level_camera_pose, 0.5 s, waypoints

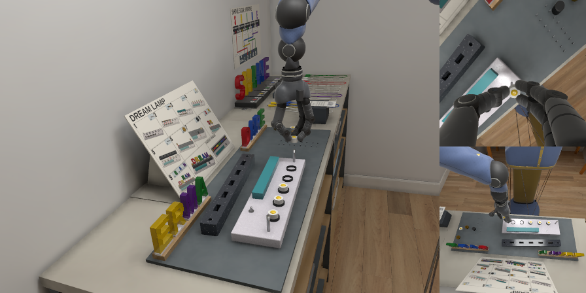R 193 407 1009, 1 100 1, 93 -1 36, 10, tips 0 -17 175, 15 13 177, -15 17 177. Base. Camera 1392, -3 39 92, 100 9 0
R548602502501600501593499536010t500500500i500500500m500500500 B500500500

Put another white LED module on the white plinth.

R538610474500600500593500536000t500519491i500487495m500482493
